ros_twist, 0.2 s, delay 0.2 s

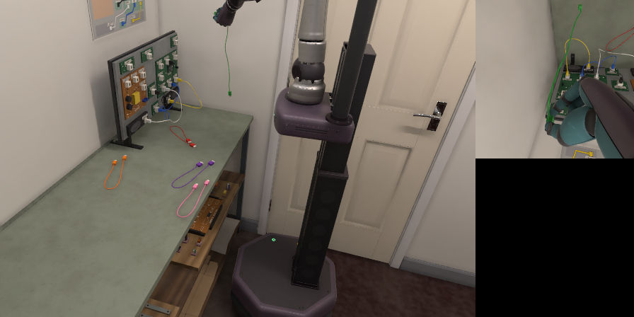R 472 -371 1369, 67 -74 -4, 1 7 -100, 1, tips 14 36 124, 16 58 126, 7 45 62, -10 43 55, -22 42 51. Base. Camera 120 1258 1667, 11 -84 -53, -98 -17 7

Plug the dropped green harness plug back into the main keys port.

twist: {linear: {x: 0.000, y: 0.000, z: 0.000}, angular: {x: 0.00, y: 0.00, z: 0.00}}
gripper: {position: 0.000}
thumb: {thumb_x: 0.000, thumb_y: 0.000, thumb_z: 0.000}
index: {index_x: 0.000, index_y: 0.000, index_z: 0.000}
middle: {middle_x: 0.000, middle_y: 0.000, middle_z: 0.000}
ring: {ring_x: 0.000, ring_y: 0.000, ring_z: 0.000}
little: {little_x: 0.000, little_y: 0.000, little_z: 0.000}
cmd_vel: {linear: {x: 0.000, y: 0.000}, angular: {z: 0.00}}
